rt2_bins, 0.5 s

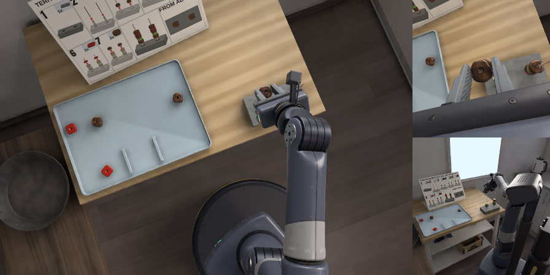R 428 -283 1047, 58 -23 -78, -36 -93 0, 31. Base. Camera 360 -41 1869, 10 -7 -99, -66 -75 -1

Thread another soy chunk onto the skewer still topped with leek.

0 119 118 126 128 128 128 192 128 128 128
